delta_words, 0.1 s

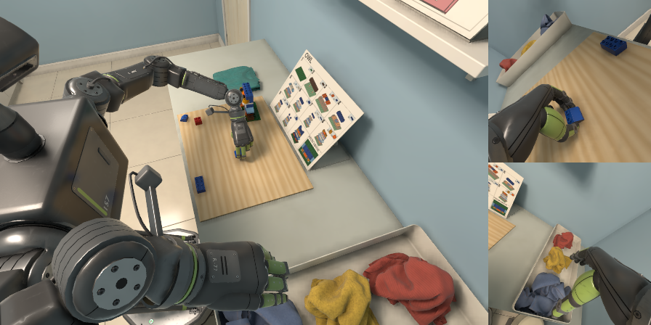R -21 406 86, 0 100 0, 99 0 16, 96, tips 15 -12 123, 21 106 124, 4 106 125, -13 107 122, -28 104 102. L -44 793 645, 0 100 0, -25 0 97, 26, tips 15 -27 124, 24 -67 125, 6 -67 125, -10 -40 63, -21 -40 57. Base. Camera 820, -2 80 60, 100 3 0

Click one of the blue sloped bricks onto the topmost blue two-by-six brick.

R right 0 L up 12 tipaway 0 close 15t504468487i498515495m499515494r500500498l501500499 B500500500
